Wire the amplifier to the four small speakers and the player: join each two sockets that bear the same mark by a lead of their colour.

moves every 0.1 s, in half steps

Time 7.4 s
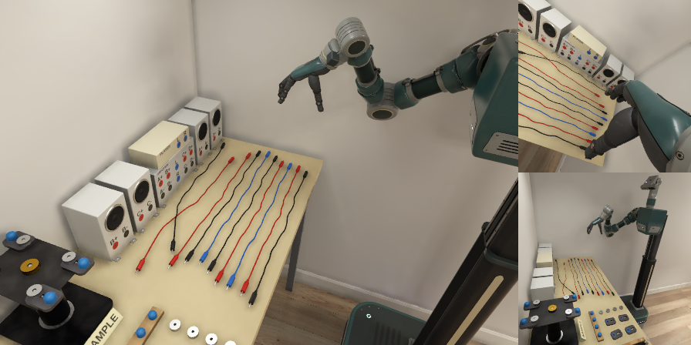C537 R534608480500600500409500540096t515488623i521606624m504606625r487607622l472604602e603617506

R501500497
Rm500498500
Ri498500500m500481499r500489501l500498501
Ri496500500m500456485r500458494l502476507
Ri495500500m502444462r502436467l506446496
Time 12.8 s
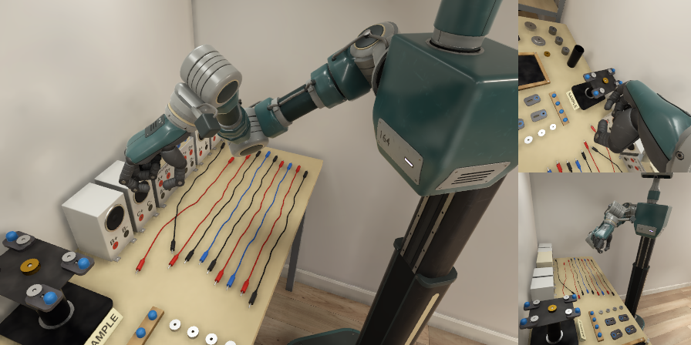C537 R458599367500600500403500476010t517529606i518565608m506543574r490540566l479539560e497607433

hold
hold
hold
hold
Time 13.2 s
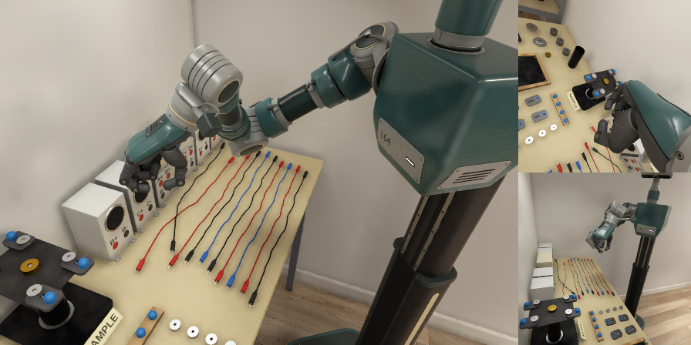C537 R459599368500600500403500476010t517529606i518565608m506543574r490540566l479539560e496607432

hold
hold
hold
hold
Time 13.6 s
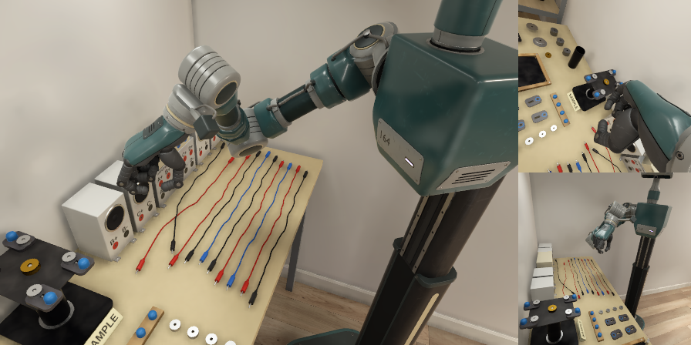C537 R458599367500600500403500476010t517529606i518565608m506543574r490540566l479539560e496607432

hold
hold
E498500
E484500
E457500
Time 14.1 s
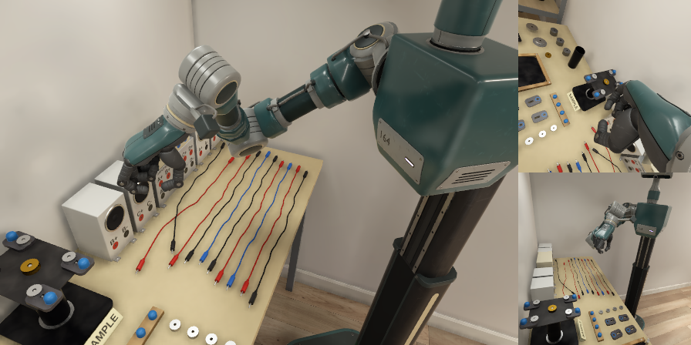C537 R458599367500600500403500476010t517529606i518565608m506543574r490540566l479539560e496607432

E422501
E389501
E365502
E354502
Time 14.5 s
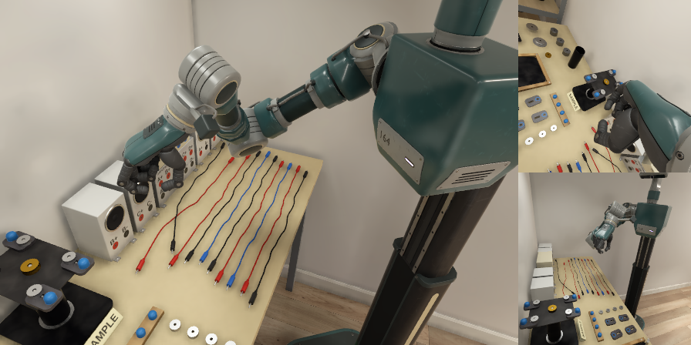C537 R458599367500600500403500476010t517529606i518565608m506543574r490540566l479539560e496607432

E356502
E372501
E400501
E437500
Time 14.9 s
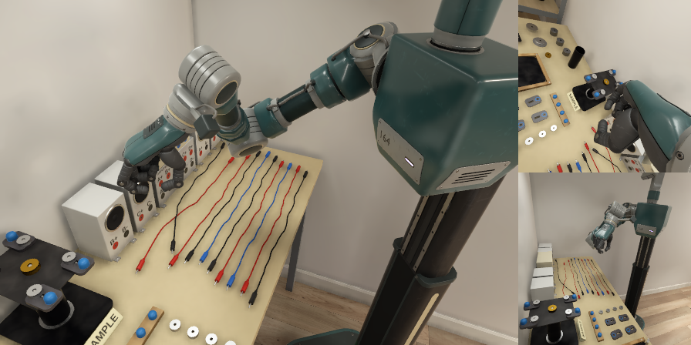C537 R458599367500600500403500476010t517529606i518565608m506543574r490540566l479539560e496607432

hold
hold
hold
hold
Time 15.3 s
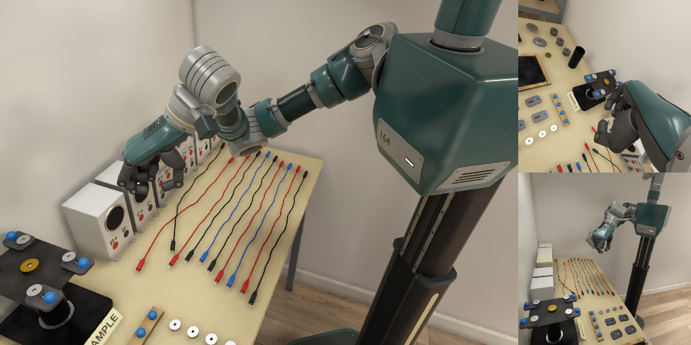C537 R458599367500600500403500476010t517529606i518565608m506543574r490540566l479539560e496607432

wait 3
R502502499
R496512498497496497500
R487530498493494492500e519524507
R479548500488492489500e533538508
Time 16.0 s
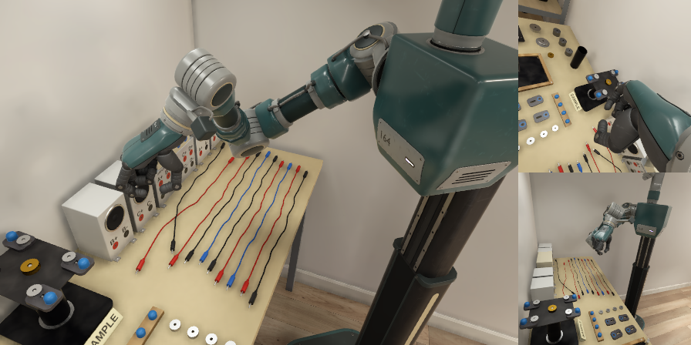C537 R457602367502600498404502474010t517529606i518565608m506543574r490540566l479539560e497609432

R471566504483490486500e547550512
R467582510478490487500e558554518
R463598524475492487500e569560522
R462614538474496491500e580560526
